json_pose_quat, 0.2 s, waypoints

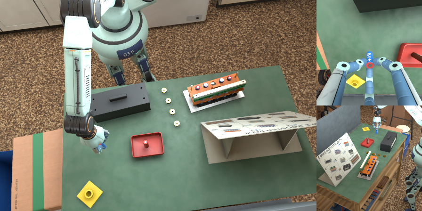R 488 -346 108, 0 0 -100, 79 61 0, 16, tips 0 -15 147, 15 9 147, -14 8 146. Base. Camera 850 -241 1097, -35 18 -92, 51 86 -3
{"arm": {"position": [0.488, -0.346, 0.108], "rotation": [0.000, 0.439, 0.898, 0.002], "gripper": 0.016, "thumb": [0.000, -0.015, 0.147], "index": [0.015, 0.009, 0.147], "middle": [-0.014, 0.008, 0.146]}, "base": [0.000, 0.000, 0.000]}

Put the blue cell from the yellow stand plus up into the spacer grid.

{"arm": {"position": [0.489, -0.343, 0.161], "rotation": [0.000, 0.396, 0.918, 0.002], "gripper": 0.001, "thumb": [0.000, -0.008, 0.144], "index": [0.005, 0.003, 0.142], "middle": [-0.007, 0.004, 0.142]}}
